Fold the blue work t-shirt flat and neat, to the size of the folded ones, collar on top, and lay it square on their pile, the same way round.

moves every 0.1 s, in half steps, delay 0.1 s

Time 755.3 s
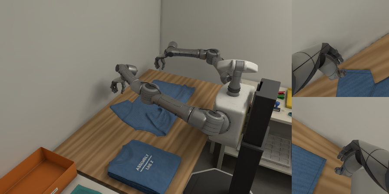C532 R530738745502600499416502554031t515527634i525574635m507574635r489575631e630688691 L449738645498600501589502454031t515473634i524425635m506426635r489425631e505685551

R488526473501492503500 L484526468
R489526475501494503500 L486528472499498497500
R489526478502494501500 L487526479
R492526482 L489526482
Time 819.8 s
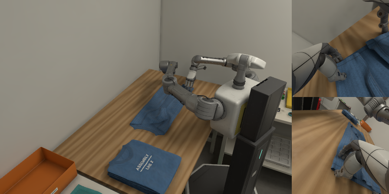C532 R594763700497600495452495412047t513519634i525582635m506582635r489583631e686709698 L551763722498600495458495409046t514480634i525418635m507418635r489417632e541707614

Rt502519497i499492499m500496499 L498506492t501482497i499511498m500505499r500505500
R498504495t502522495i499490498m500494499 L498504492t501480495i499513497m500507498r500504500
R498504495t501516496i499491499m500494500r500498500 L499504490t501483496i500511498m500506499r500504500
R500504496t500510497i500491499m500494500r500496500 Lt500489497i500507499m500505499r500505500
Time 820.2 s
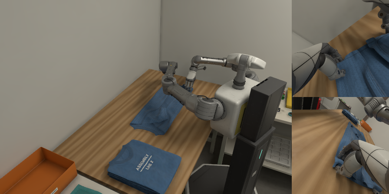C532 R593763699497600495452495412024t516536632i524575634m506578634r489577631e685709698 L550763721498600495458495409024t516466632i524428634m507423634r489424632e540708614

R500504496501500498500t499504499m500495500r500495500 L498502492t499495499m500504500r500505500
Rt498501501r500495500 L498502492t499498500i500502500r500504500
R500506496t498497502i500499500m500498501r500496500 L499504490t499501501i500501501m500501501r500503500
R500506496t498497502m500498501r500496500 L499504490t499501501m500501501r500503500
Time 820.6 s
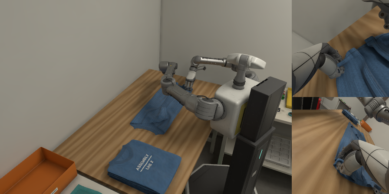C532 R593764698497600495452495412010t518544630i524567633m506572633r489572631e685709698 L550764720498600495458495409013t517459631i524432633m507429633r489430632e538708613

R500504496t498496502i500501501 Lt499501501i500502500
R500506496t499498501i500501501r500497500 L498506492t499500501i500503500m500502500r500503500
R500506496t499501500i500499500m500499501 L498506492t499498500i500504500m500503500
R500506496t499503500i500498500m500498501r500498500 L497506489t499496499i500505499r500502500
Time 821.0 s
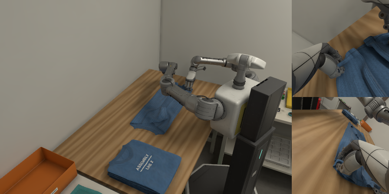C532 R593764698497600495452495412011t517541632i524566634m506570633r489568631e685709698 L550764719498600496458495409013t517460632i524432634m507430634r489432632e537708612

R498506495t500509497i500495499m500497500 L497506489t500491497i499508498m500505499r500503499
R498506495t500510497i500494499m500496500r500498500 L496506491t500490497i499508498m500505499
R500506496t500511496i499494499m500496500r500498500 L498504492t500490497i499508498m500505499
R500506496t500509497r500498500 L498504492t500490497i499508498r500502500
